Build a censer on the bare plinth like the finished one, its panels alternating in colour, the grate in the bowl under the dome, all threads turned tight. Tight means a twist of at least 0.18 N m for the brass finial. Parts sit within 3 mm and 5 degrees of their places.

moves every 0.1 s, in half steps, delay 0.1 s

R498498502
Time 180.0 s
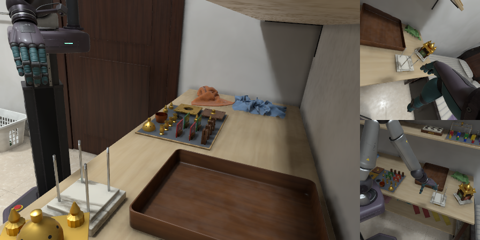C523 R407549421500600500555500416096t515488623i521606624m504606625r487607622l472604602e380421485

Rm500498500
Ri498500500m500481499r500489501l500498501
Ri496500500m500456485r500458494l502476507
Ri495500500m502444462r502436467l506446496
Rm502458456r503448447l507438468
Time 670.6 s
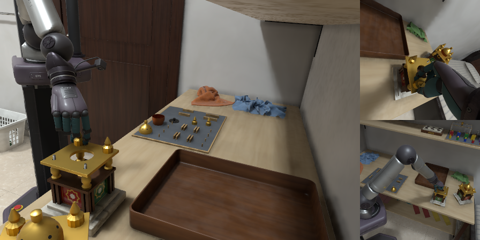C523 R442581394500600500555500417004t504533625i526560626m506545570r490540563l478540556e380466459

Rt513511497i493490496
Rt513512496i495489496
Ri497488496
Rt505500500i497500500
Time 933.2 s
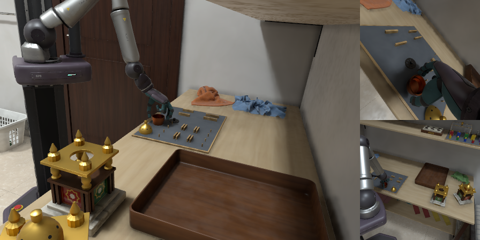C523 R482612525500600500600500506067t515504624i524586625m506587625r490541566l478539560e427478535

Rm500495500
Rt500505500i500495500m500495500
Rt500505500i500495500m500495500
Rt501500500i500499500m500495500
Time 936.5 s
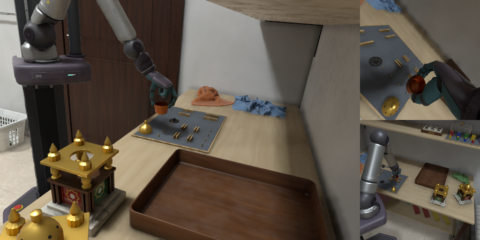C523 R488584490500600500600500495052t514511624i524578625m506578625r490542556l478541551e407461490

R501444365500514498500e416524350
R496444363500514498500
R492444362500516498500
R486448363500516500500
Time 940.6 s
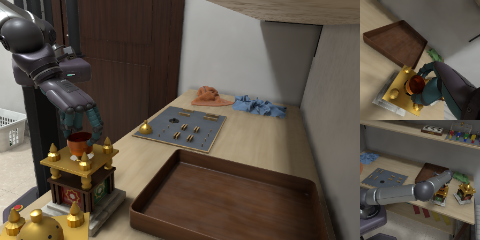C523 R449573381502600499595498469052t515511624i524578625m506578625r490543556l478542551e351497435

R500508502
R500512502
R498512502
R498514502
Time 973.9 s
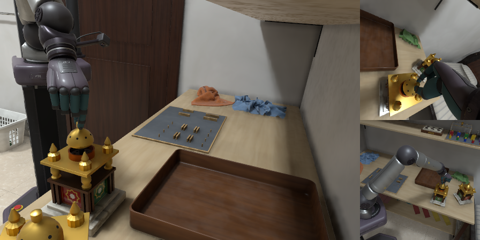C523 R449563380500600498555498416002t515534624i516557626m507545563r490543556l478542551e379467459

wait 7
R498500502
R500504502
R501508504
R501510504
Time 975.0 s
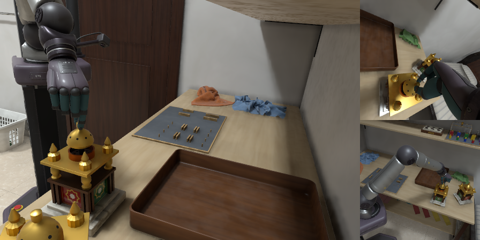C523 R449564380500600498555498416002t515534624i516557626m507545563r490543556l478542551e379467458

R498512502
R498512502
R498512502
R498512502
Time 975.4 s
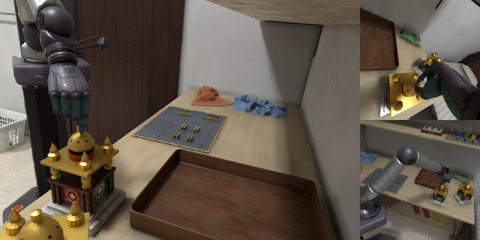C523 R449566381500600498555498416002t515534624i516557626m507545563r490543556l478542551e380467458

R498512502
R498512500
R498508500
hold
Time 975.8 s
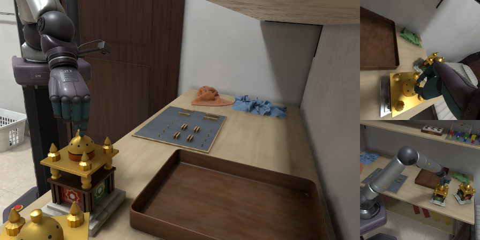C523 R449568381500600498555498416002t515534624i516557626m507545563r490543556l478542551e381468458

R498500502
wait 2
R498502502t501506499i501494498
Rt500499500i500499500
Rt500498500i500502500
Rt500496500i499504500
Rt500491500i499511499m500500502r500499502l500499501
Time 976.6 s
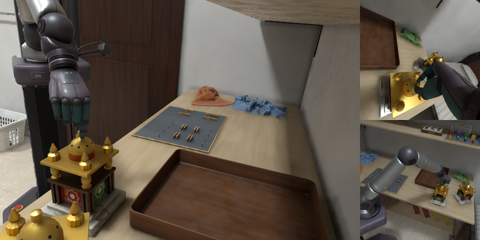C523 R449569381500600498555498416005t515532624i516558626m507545563r490543556l478542551e381468457

Rt500492500m500500504r500496504l501498505
Rt501497500i500506500m500499504r500499505l500499504
Rt500501500i500501500m500499507r500499503l501498504
Rm499500504r500501505l501499504
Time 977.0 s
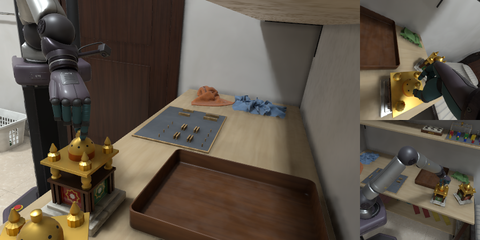C523 R449569381500600498555498416017t515524624i515568625m507545566r490540559l478540554e381468457

Rt500501500m499501504l501499504
Rm500500502
Rm500500502r500500502
Rm500500502l500500501
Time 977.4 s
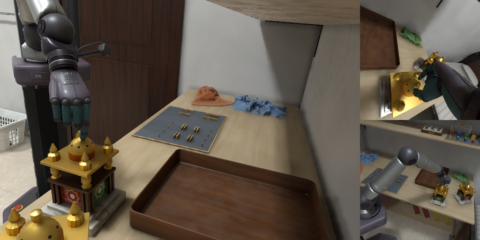C523 R449569381500600498555498416015t515526624i515568625m506544573r490541565l479539559e381468457

Rm500500502r500499501
R498494500r500499501
R498480500
R498458500m500500501
R496432503
R496414503
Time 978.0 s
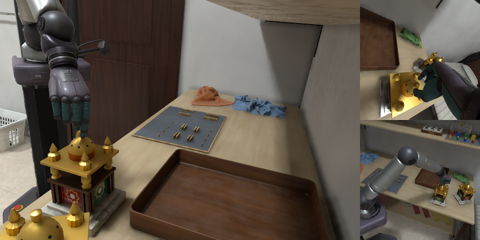C523 R449566381500600498555498416015t515526624i515568625m506544574r490540566l479539560e380467459

R498416502
R498432500
R498458502
hold
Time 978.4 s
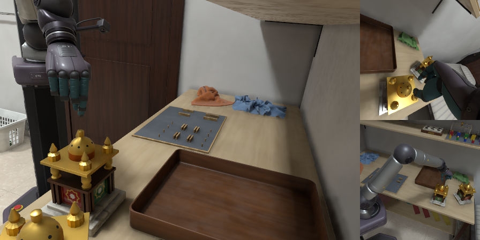C523 R449553381500600498555498416015t515526624i515568625m506544574r490540566l479539560e376463462

hold
R498498500
hold
hold
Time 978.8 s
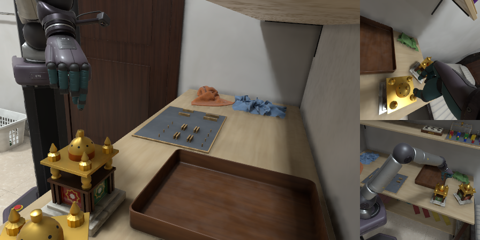C523 R449552381500600498555498416015t515526624i515568625m506544574r490540566l479539560e376463462

hold
hold
hold
hold
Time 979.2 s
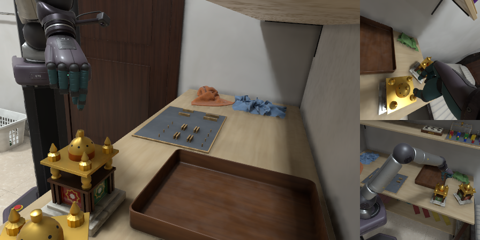C523 R449552381500600498555498416015t515526624i515568625m506544574r490540566l479539560e376463462

hold
hold
hold
hold
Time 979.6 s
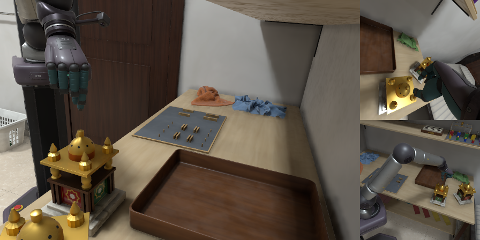C523 R449552381500600498555498416015t515526624i515568625m506544574r490540566l479539560e376463462

done
